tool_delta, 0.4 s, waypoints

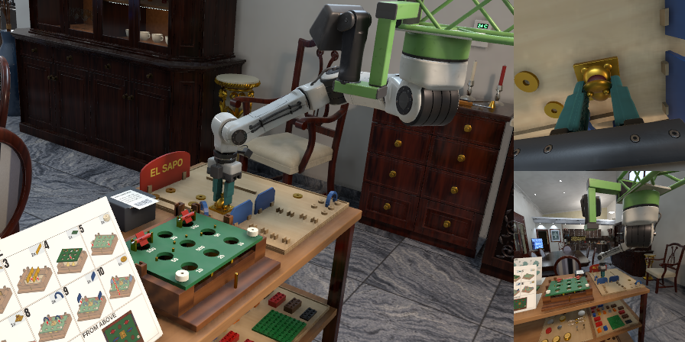R -51 674 1564, 0 100 0, 80 0 -60, 31. Base. Camera 720, 3 35 94, 100 -8 0

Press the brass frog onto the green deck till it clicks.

R486507443500500507487 B500500500
